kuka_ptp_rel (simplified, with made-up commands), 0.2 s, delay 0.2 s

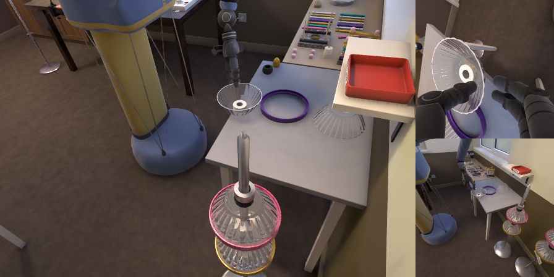R joints 105 -2 -137 119 -72 -15 82, 614 -84 814, 32 -40 -86, -49 70 -51, 29, tips 0 -27 176, 15 25 178, -15 25 178. Torso joints 726. Base. Camera 1082 -972 1500, -42 56 -71, 85 51 -10

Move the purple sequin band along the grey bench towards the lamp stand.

PTP_REL {A1 1.13, A2 0.99, A3 1.29, A4 -0.06, A5 0.71, A6 1.46, A7 -1.46}
GRIP(29.6)
